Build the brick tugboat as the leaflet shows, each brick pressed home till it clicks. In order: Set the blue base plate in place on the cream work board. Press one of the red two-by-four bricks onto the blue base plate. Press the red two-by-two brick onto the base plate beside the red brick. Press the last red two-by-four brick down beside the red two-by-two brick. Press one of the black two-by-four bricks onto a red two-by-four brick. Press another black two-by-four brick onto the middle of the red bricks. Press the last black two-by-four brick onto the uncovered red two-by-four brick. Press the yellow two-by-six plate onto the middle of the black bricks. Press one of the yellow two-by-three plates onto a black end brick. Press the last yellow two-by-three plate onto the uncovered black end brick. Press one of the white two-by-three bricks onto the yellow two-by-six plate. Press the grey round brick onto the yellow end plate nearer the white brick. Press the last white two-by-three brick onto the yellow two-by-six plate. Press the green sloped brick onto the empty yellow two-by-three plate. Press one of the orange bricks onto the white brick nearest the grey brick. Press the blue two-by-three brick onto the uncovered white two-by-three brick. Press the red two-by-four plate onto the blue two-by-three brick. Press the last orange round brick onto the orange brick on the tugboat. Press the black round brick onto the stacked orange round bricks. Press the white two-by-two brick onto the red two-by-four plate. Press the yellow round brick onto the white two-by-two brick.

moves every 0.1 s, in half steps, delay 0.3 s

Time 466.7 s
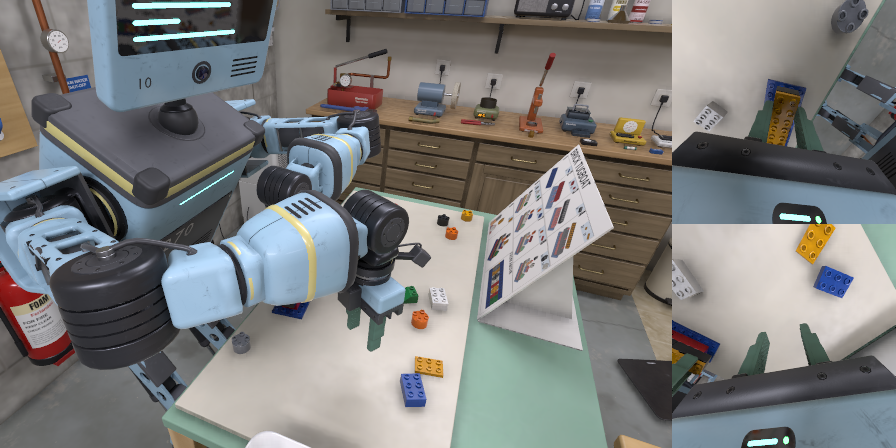C531 R512621360500600500556500417044e448566319 L479628395501600499403501524031e512571464

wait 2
L497520501
L499510502
L499504502
L499502502501500503513
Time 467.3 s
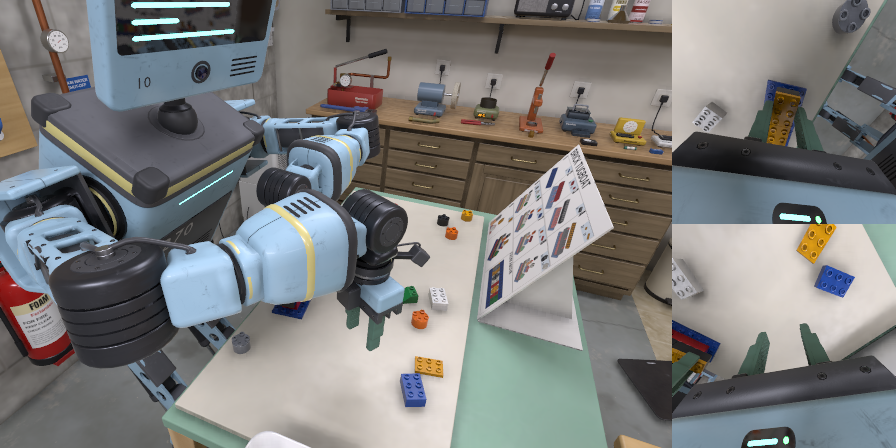C531 R512621360500600500556500417044e448566319 L479628395501600499403501524031e512571464

hold
L500500500
hold
L500496500
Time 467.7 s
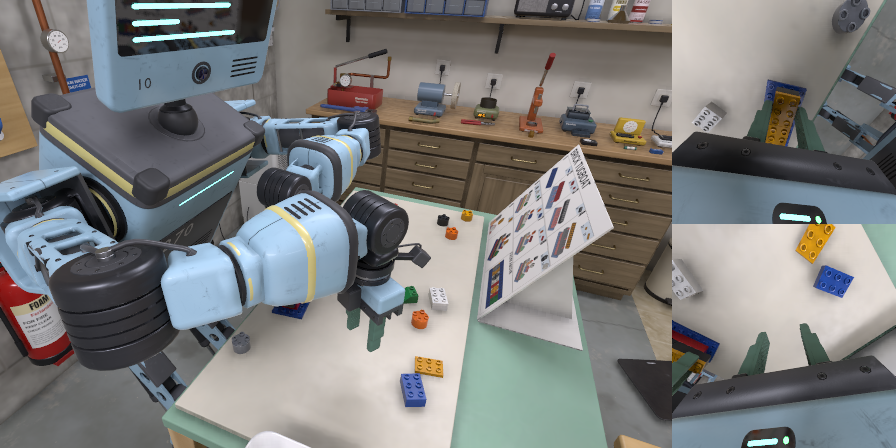C531 R512621360500600500556500417044e448566319 L479628396500600500403500524044e513571465

R506502500500504500500 L502484501
R517504500500512500500 L509472505500502500500
R532508501500522500500 L526468522500508500500
R542512501500530500500e526500529 L547472539500512500500e517484553
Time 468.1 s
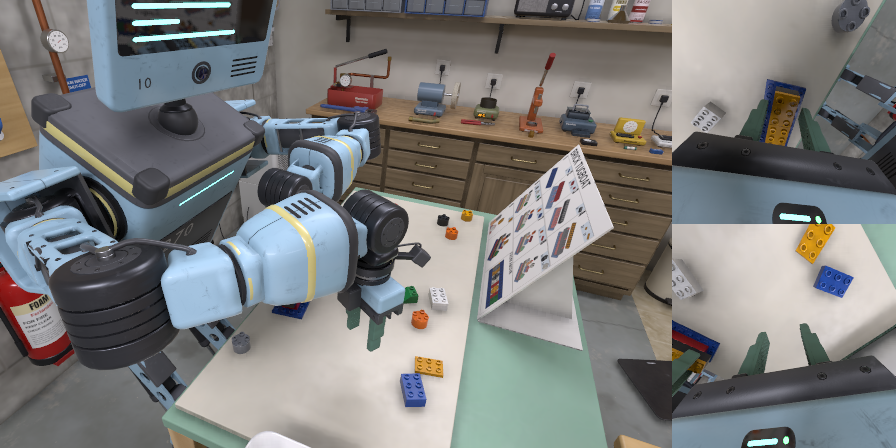C531 R512621360500600500555500417044e448566319 L479628396500600500403500524044e513570465

R547512500500534500500 L567482555500516500500
R549510499500536500500 L577494563500518500500
R548512498500536500500 L580502566500518500500
R548512498499534497500 L582500567500520500500
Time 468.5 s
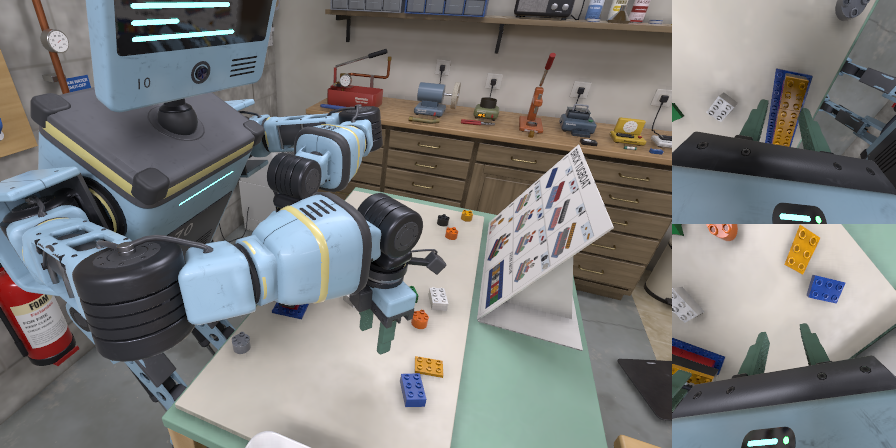C531 R520623360500600500540500408044e453566325 L486621401500600500405500531044e515568476

R549512499499534497500 L582500567502520501500
R549510499500536500500 L582500567503520499500
R548512498500536500500 L582500567501520498500e497506571
R545512500500532500500 L582498567500520500500e494506568
